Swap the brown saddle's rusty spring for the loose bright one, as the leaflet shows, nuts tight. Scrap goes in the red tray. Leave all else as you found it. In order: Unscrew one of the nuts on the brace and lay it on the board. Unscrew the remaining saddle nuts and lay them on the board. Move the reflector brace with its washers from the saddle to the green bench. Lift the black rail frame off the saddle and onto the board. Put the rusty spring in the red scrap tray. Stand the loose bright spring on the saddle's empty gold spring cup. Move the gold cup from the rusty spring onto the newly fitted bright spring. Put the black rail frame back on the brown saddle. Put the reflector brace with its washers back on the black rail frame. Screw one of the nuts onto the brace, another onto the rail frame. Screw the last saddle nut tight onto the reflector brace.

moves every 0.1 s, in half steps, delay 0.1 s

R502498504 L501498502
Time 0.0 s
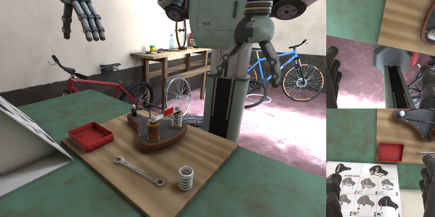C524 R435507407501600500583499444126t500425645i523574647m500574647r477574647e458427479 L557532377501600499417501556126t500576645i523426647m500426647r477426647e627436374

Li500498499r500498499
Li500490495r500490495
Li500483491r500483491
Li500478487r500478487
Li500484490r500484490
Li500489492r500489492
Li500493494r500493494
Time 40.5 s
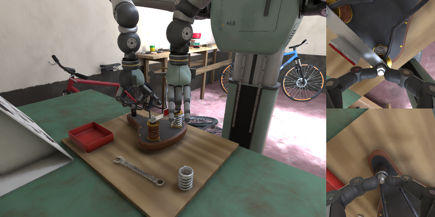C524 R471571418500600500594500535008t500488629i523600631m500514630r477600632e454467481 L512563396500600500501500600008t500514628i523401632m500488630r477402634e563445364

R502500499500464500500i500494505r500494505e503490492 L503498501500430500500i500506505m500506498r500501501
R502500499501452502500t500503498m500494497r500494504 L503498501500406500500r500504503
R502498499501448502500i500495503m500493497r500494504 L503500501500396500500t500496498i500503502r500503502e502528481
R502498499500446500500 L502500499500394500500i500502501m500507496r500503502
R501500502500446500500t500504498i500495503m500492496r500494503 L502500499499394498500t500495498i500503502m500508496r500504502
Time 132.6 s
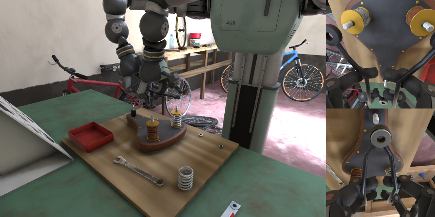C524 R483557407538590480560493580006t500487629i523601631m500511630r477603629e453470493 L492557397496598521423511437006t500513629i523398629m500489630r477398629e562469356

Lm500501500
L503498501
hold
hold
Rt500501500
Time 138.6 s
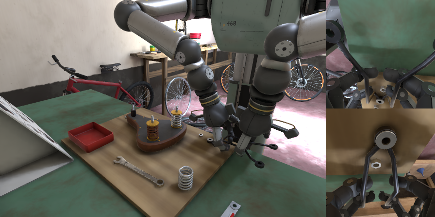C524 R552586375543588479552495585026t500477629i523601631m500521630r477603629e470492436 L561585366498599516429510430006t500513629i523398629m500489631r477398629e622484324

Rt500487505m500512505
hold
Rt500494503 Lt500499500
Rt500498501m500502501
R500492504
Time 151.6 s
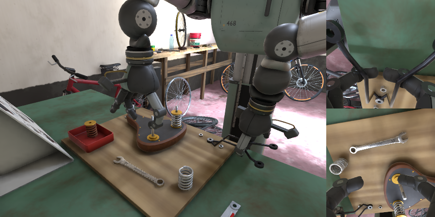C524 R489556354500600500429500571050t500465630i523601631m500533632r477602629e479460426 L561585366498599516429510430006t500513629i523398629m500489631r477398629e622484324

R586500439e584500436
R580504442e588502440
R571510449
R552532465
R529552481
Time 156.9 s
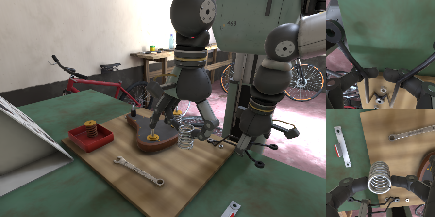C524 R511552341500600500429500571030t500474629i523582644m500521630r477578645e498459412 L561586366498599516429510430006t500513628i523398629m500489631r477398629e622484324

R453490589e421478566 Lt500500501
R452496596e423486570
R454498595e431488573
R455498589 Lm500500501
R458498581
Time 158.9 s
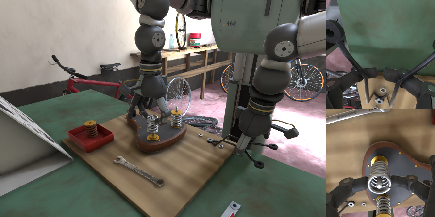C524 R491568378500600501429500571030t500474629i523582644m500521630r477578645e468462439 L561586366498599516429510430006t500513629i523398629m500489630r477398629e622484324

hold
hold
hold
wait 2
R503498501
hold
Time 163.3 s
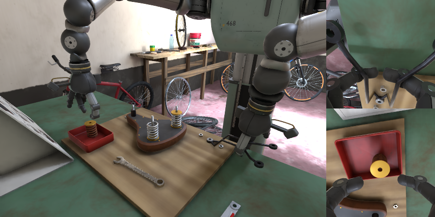C524 R437569394500600500429500571050t500465630i523602629m500533632r477601631e458465459 L561585366498599516429510430006t500513629i523398629m500489631r477398629e622484324

hold
hold
Lt500500499
R503502501
R503510501
R503520501
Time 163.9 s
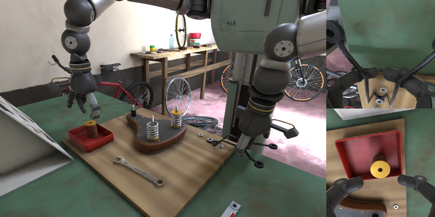C524 R437570394500600500429500571050t500465630i523602629m500533632r477601631e458465459 L561585366498599516429510430006t500513629i523398629m500489631r477398629e622484324

R502530504
R502532504
R503526501
R503514501500498500500t500504499m500496499r500502498 Lt500499500
R502504504500496500500t500505499m500495499
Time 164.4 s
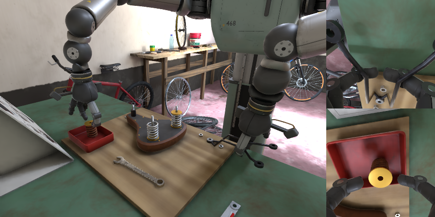C524 R437577394500600500429500571050t500465630i523602629m500533632r477601631e458469457 L561585366498599516429510430006t500513629i523398629m500489631r477398629e622484324

hold
R503498501m500496499r500502498
Rt500503500m500495500
R503498501500502500500t500505500m500495500
R501498502t500506500m500495500
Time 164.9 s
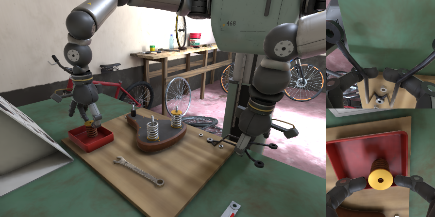C524 R437578394500600500428500569039t500470629i523602629m500527630r477600631e458470457 L561585366498599516429510430006t500512629i523398629m500489631r477398629e622484324

Rm500495500
Rt500499499m500498499
R504498503500502500500t500501499i500498502m500495498r500501499
R503496501t500501498i500496504r500498501
R501490502t500503499i500494505m500494498r500497502
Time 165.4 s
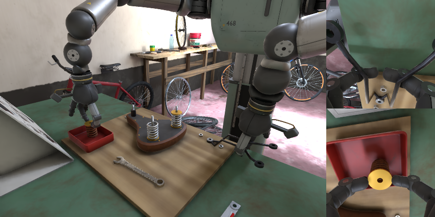C524 R437578395500600500429500570033t500473629i523602629m500523630r477600632e458470457 L561585366498599516429510430006t500512629i523398629m500489631r477398629e622484324

R501486502t500504499i500494505r500497502 Lt500500499
R501482502i500495504m500495499r500499501
R503478501t500505498i500494505m500494498r500501500
R503478501t500506498i500493505m500493498r500500499
R504484503m500491497r500498501
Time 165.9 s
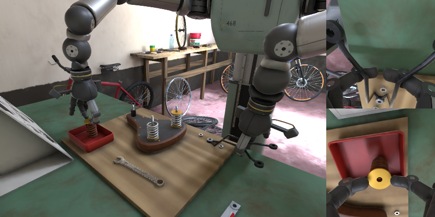C524 R437574394500600500429500571031t500473629i523595636m500522630r477593637e458468458 L561585366498599516429510430006t500512628i523398629m500489631r477398629e622484324

R502490504t500506498i500497502r500494504
Ri500496502r500493504
Ri500496503m500491496r500493504
R503498501r500494503
Ri500496502r500494503 Lt500500501
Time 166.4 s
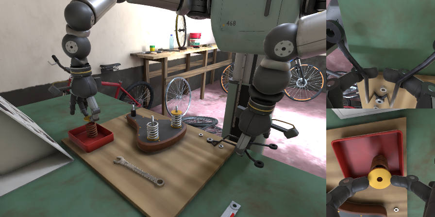C524 R437572395500600500429500571031t500474629i523587641m500522631r477586641e458467458 L561585366498599516429510430006t500513628i523398629m500489631r477398629e622484324

Ri500501499r500494503
R503498501
R504498500i500499500r500496502
hold
hold
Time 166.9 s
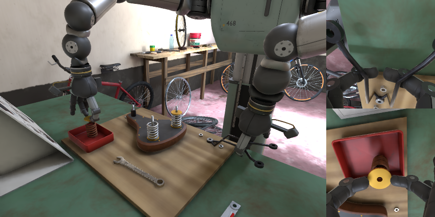C524 R437572394500600500429500571031t500474629i523586641m500522631r477579645e458467458 L561585366498599516429510430006t500513629i523398629m500489631r477398629e622484324

Ri500496502
R501496502 Lt500500499
R501482502i500496502
R503462501
R509440500
R517428498 Lt500499500
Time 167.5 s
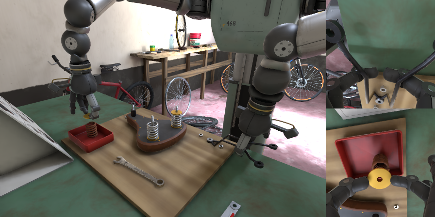C524 R437569394500600500429500571031t500474629i523580644m500522631r477578645e458465459 L561585366498599516429510430006t500513629i523398629m500489631r477398629e622484324

R540442491
R565468483
R588486474
R601496469500500500500
R604500470e513498464
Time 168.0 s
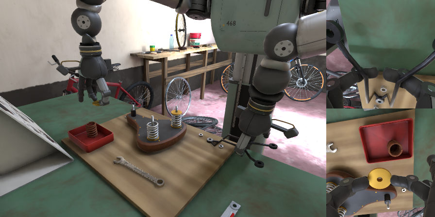C524 R451557390500600500429500571031t500474629i523579645m500522631r477578645e459458459 L561585366498599516429510430006t500512629i523398629m500489631r477398629e622484324

R606498469e519494457
R606496469
R606498469
R598500473
R582500477
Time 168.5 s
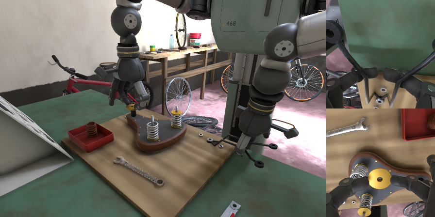C524 R479557381500600500429500571031t500474629i523579645m500522631r477578645e464457448 L561585366498599516429510430006t500512629i523398629m500489631r477398629e622484324

R555504486
R530508494
R511506499
hold
hold
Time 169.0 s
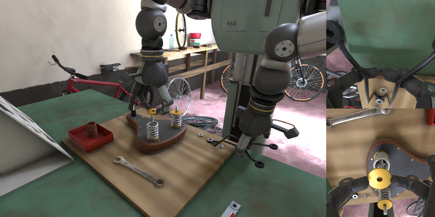C524 R492558377500600500429500571031t500474629i523579645m500522631r477578645e468459441 L561585366498599516429510430006t500512629i523398629m500489631r477398629e622484324

Lt500501500
R502498504
hold
R499502503
R497510504
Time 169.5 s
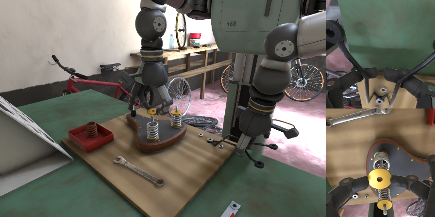C524 R492558377500600500429500571031t500474629i523579645m500522631r477578645e468459441 L561585366498599516429510430007t500513629i523398629m500489631r477398629e622484324

R496516504 Lt500499500
R497518504 Lt500499499
R502522504
R502528504
R501528502
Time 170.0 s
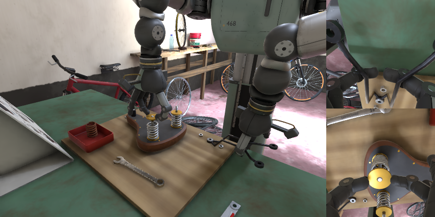C524 R491564378500600500429500571031t500474629i523579645m500522631r477578645e467461441 L561585366498599516429510430006t500513629i523398629m500489631r477398629e622484324

R501524502
R501514502
R501504502
Lt500499500
hold
hold
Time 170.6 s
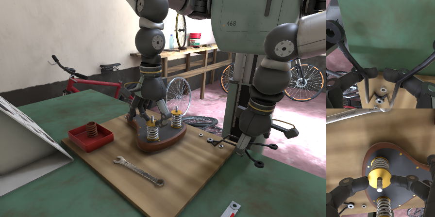C524 R491568378500600500429500571031t500474629i523579645m500522631r477578645e467465440 L561585366498599516429510430006t500512628i523398629m500489631r477398629e622484324

hold
hold
R499500503
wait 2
R500500504500498500500t500505498i500499500m500493497 Lt500500501
Rt500502499m500497499
Rt500499500i500501500m500501500
R501500502i500501500
Rt500498500m500502500
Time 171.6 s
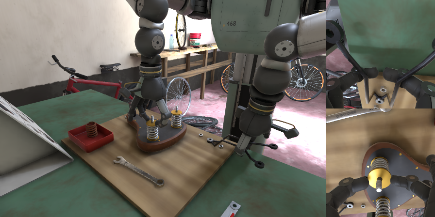C524 R491568378500600500429500570031t500473629i523579645m500522631r477578645e467465440 L561585366498599516429510430006t500513629i523398629m500489631r477398629e622484324

R501496502498502501500 Lt500500499
R501482502t500496500m500504500
R501464502t500493500i500507496m500507500r500508496
R506450504499504498500i500513492m500508500r500514492
R516448505498512496500t500501500i500517489m500501500r500516491
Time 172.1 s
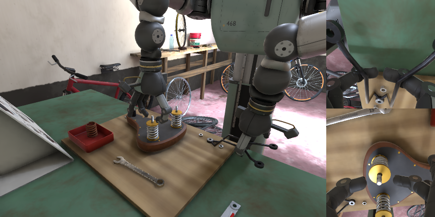C524 R491563378500600499430501571041t500469629i523582643m500527631r477581644e467463441 L561585366498599516429510430006t500513629i523398629m500489631r477398629e622484324

R538464505498530492500t500501500i500513491m500502500r500515490
R562484507497548486500t500498502i500511492m500504502r500512491e496506504
R585498509496566479500t500494505i500508494m500507505r500509493
R601500510496578473500r500506495
R606500512499582471500t500496503
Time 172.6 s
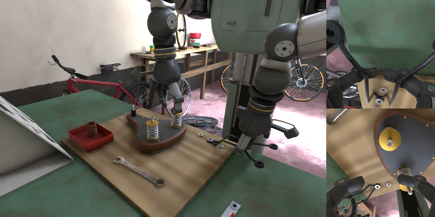C524 R507557379511599494466509594051t500466632i523601631m500534634r477601631e465462444 L561585366498599516429510430006t500513629i523398629m500489631r477398629e622484324

R605498512503582470500
R604498511507580465500r500502498
R603502509509578464500
R589514509512566470500
R572528509510552475500e503550496
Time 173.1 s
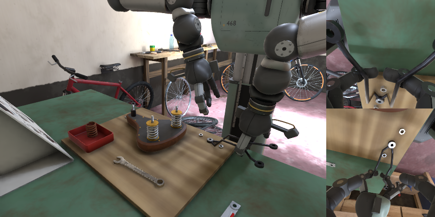C524 R536558381532593483541503591056t500463634i523602630m500536636r477601631e463476445 L561585366498599516429510430006t500513629i523398629m500489631r477398629e622484324

R543554505507532483500e504552498
R521572503504516491500e504558500
R508566503500506496500e505548502
R502546504499502498500
R500522504
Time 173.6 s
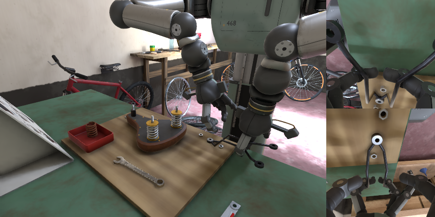C524 R544573382538591481559493580056t500463634i523602630m500536636r477601631e464489444 L561585366498599516429510430006t500513629i523398629m500489631r477398629e622484324

R501506502
hold
hold
R510500493
R521504483
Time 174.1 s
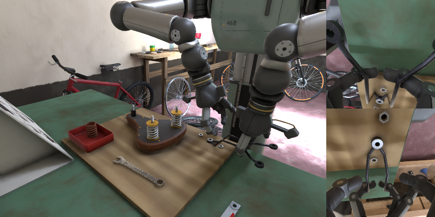C524 R544575382538591480559493580056t500463634i523602630m500536636r477601631e465491444 L561585366498599516429510430006t500513629i523398629m500489631r477398629e622484324

R532510475
R536518469
R527530478
R513538491t500502498m500498498r500502498 Lt500499500
R504536500t500505495m500495495
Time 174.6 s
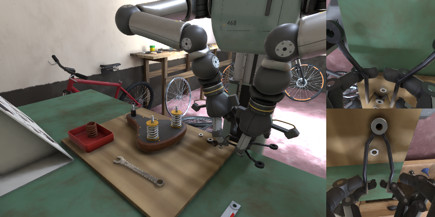C524 R552581375538591481559492580056t500463634i523602630m500536636r477601631e471495436 L561586366498599516429510430006t500513629i523398629m500489631r477398629e622484324

R499530503m500495495
R500518504m500496497r500502498
Rm500496499
Rt500501500m500496500
Rt500503501m500495500
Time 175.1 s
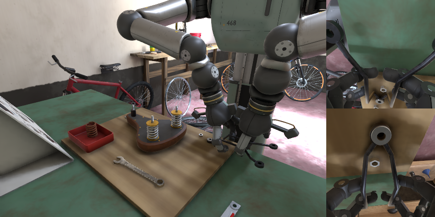C524 R552586375538591481559493580044t500468628i523602630m500530631r477600632e472499436 L561585366498599516429510430006t500512629i523398629m500489631r477398629e622484324

Rt500506501m500493500 Lt500500499
Rt500509501m500491500
Rt500511500m500489500
Rt500511500m500488500
Rt500509500m500495500
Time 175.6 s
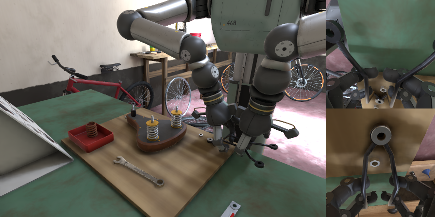C524 R552586375538591480559493580024t500477629i523602630m500518631r477600632e472499436 L561585366498599516429510430006t500512628i523398629m500489631r477398629e622484324

Rt500507500m500494500
Rt500501499m500499499
Rt500497498m500494498r500502498
Rt500499499m500498500r500503497
Rt500503500 Lt500500501
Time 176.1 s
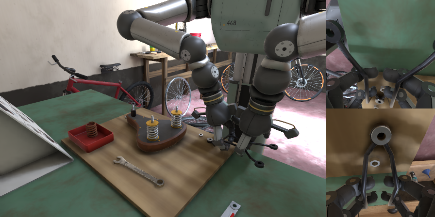C524 R552586375538591480559493580012t500482629i523602630m500511630r477600632e472499436 L561585366498599516429510430006t500512628i523398629m500489631r477398629e622484324

Rt500505501r500503497
Rt500502500m500499500
Rt500503498i500499501m500495497r500501499
Rt500502500i500500499m500501500r500503497
Rr500504496
